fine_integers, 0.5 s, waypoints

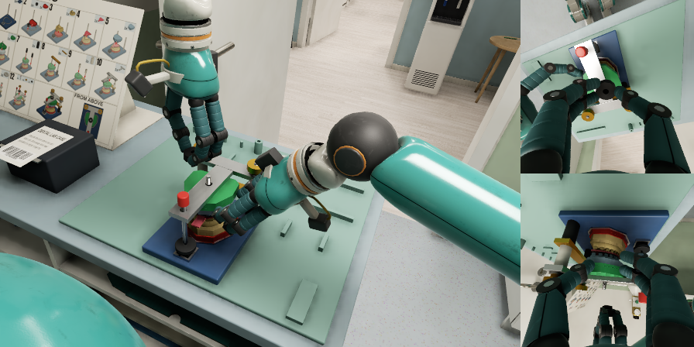R 400 -47 97, 13 66 -74, -99 5 -14, 35, tips 0 -27 145, 12 26 147, -12 25 147. L 399 27 172, -1 -3 -100, 37 93 -3, 19, tips 0 18 145, 12 -17 146, -12 -19 146. Base. Camera 24 -224 467, 75 29 -60, 41 -91 8
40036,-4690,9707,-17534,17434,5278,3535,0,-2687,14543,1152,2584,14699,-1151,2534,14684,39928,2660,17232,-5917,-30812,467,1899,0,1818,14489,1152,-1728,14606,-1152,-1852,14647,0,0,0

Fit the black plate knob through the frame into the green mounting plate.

40005,-4675,9696,-17426,17506,5250,3488,0,-2677,14539,1152,2588,14705,-1152,2562,14684,40760,610,18701,-3868,-31146,600,416,0,318,13889,1152,-642,14202,-1151,-669,14234,-26,-3,-1
